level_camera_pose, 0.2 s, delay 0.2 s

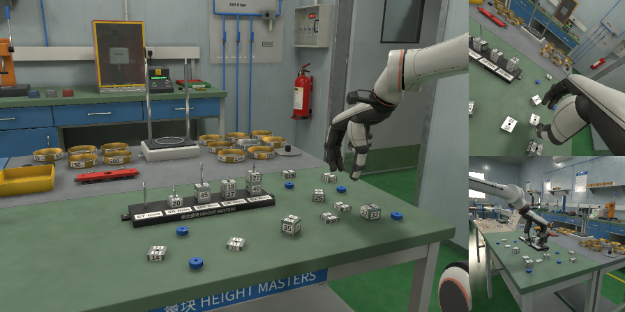R 287 318 950, -1 100 1, -34 -1 94, 50, tips 21 30 176, 34 102 178, 9 102 178, -14 58 93, -30 56 84. Base. Camera 1219, 0 29 96, 100 -1 0
R572579488499600501466499594050t500500500i500500500m500500500r500500500l500500500 B500500500

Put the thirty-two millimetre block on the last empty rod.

R587589479500600500467500594050
